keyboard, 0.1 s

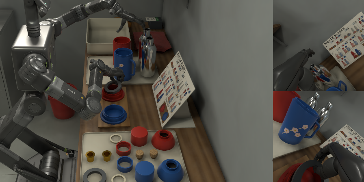R -69 1086 1674, 21 96 16, 79 -27 55, 8, tips 15 33 124, 24 56 125, 6 57 124, -10 43 56, -22 42 51. L 1 812 1821, 17 99 0, -99 17 -1, 96, tips 15 33 109, 21 -127 110, 3 -128 111, -13 -128 107, -30 -122 87. Base. Camera 1181, 2 57 82, 100 -4 0

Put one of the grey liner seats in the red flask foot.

R> f5 s1 x8
